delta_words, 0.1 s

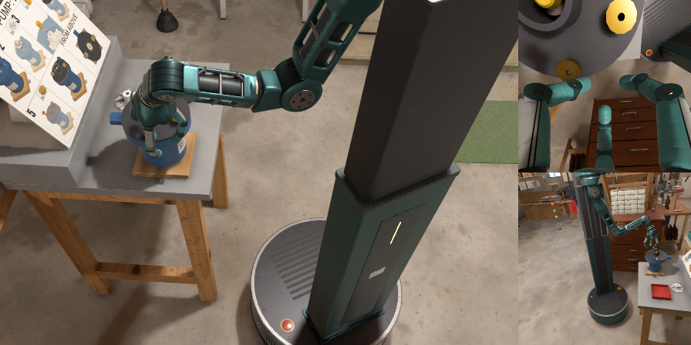R -227 862 723, 0 100 0, 77 0 -63, 43, tips 0 -28 152, 26 15 153, -26 15 153. Base. Camera 1050, 0 81 59, 100 0 0

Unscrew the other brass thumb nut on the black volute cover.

R away 32 cw 1 open 1t500498500i500500500m500500500 B500500500
